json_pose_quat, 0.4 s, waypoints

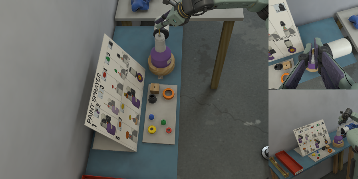R 809 -17 291, 68 7 -73, 10 -99 0, 4. Base. Camera 380 692 1143, 36 -39 -85, -85 -52 -12
{"arm": {"position": [0.809, -0.017, 0.291], "rotation": [0.019, -0.929, -0.047, -0.365], "gripper": 0.004}, "base": [0.000, 0.000, 0.000]}

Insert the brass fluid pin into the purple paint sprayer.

{"arm": {"position": [0.809, -0.017, 0.269], "rotation": [0.019, -0.929, -0.047, -0.366], "gripper": 0.000}}
